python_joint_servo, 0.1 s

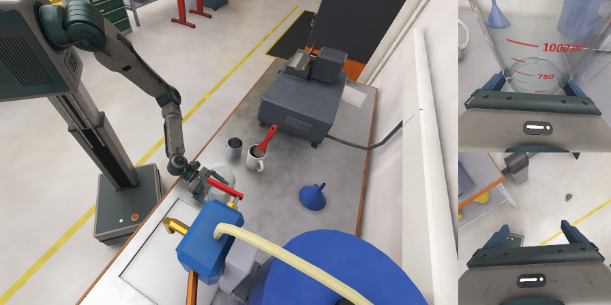R joints 17 113 133 -77 61 26, 437 -382 1399, 49 11 -87, 29 -96 4, 110. L joints -15 29 99 -41 -51 -99, 492 558 944, 66 67 -34, 72 -70 0, 108. Torso joints 927. Camera 853 444 1719, -57 22 -79, 29 96 6
right.servo_j([0.293, 1.977, 2.325, -1.337, 1.060, 0.451])
right.gripper.move(0.110)
left.servo_j([-0.255, 0.500, 1.733, -0.724, -0.882, -1.721])
left.gripper.move(0.108)
torso.move(0.927)

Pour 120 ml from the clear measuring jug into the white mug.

right.servo_j([0.296, 1.972, 2.326, -1.339, 1.065, 0.452])
left.servo_j([-0.257, 0.509, 1.749, -0.710, -0.894, -1.731])
left.gripper.move(0.098)
